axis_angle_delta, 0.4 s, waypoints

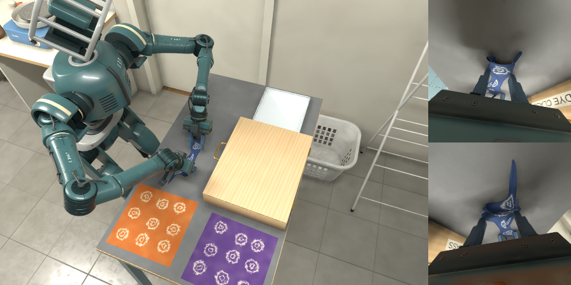R 404 -67 16, 0 48 -88, -100 1 0, 61. L 400 38 16, 4 -46 -88, 100 8 1, 40. Base. Camera 827 -661 1091, -27 55 -79, 92 38 -5

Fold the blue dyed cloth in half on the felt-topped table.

right position: -0.5 -0.7 -2.4; rotation: -0.86 0.50 0.10 2.6; gripper: 6.4
left position: 0.8 0.4 -2.2; rotation: 0.70 0.57 0.44 1.2; gripper: 5.0
base: 0.0 0.0 0.0
